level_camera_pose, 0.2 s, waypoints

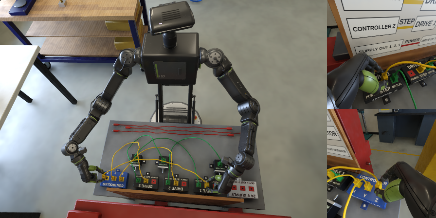R -400 1053 172, 64 76 -3, -5 0 -100, 5, tips 17 33 124, 16 61 126, 7 45 62, -10 43 56, -22 42 50. L 147 1055 125, -63 77 9, 14 -1 99, 6, tips 16 -32 124, 15 -60 126, 7 -45 63, -10 -43 56, -22 -42 51. Base. Camera 1137, -7 88 47, 100 8 0
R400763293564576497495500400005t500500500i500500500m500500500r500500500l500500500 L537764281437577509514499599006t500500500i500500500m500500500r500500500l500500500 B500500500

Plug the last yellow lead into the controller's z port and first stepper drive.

R400764293565576496496499400000t502518494i503483494l501500500 L537764281436576508513500599000t502484495i503517494
